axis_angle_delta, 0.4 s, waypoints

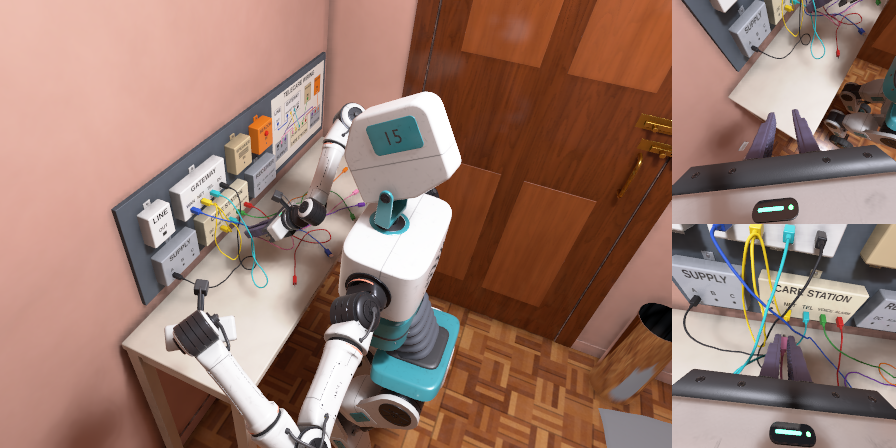R 486 12 147, 79 1 -62, 2 -100 0, 12. L 330 419 234, 38 -45 -81, -77 -64 0, 31. Base. Camera -147 877 1117, 29 -70 -66, -90 -43 6

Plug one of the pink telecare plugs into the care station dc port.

right position: 2.5 1.7 -1.5; rotation: 0.57 -0.05 0.82 0.2; gripper: 0.0
left position: 0.1 0.0 0.0
base: 0.0 0.0 0.0
